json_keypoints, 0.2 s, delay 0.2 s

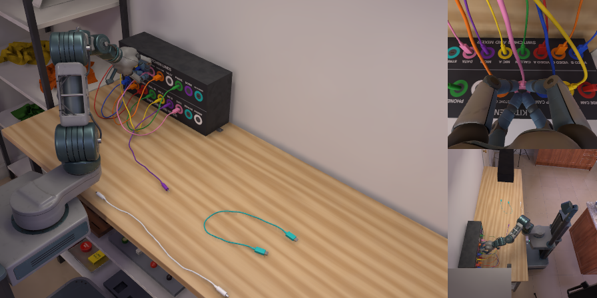R 705 256 182, 76 -3 -65, 48 70 53, 12, tips 0 -21 157, 21 0 156, 0 9 151, -10 0 151. Base. Camera -324 -940 1026, 63 48 -62, 64 -77 5
{"arm": {"points": [614.4, 259.8, 260.3, 697.7, 245.3, 173.8, 712.9, 267.4, 190.4], "thumb": [0.0, -21.2, 156.6], "index": [20.8, 0.0, 156.3], "middle": [0.0, 9.4, 151.3], "ring": [-10.3, 0.0, 151.5]}, "base": [0.0, 0.0, 0.000]}

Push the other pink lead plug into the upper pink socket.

{"arm": {"points": [621.0, 259.7, 260.9, 707.5, 249.5, 177.8, 717.0, 263.6, 188.3], "thumb": [0.0, -8.5, 150.7], "index": [-0.2, -2.0, 145.3], "middle": [0.0, 1.7, 146.2], "ring": [-1.6, 0.0, 146.2]}, "base": [0.1, 0.0, 0.000]}
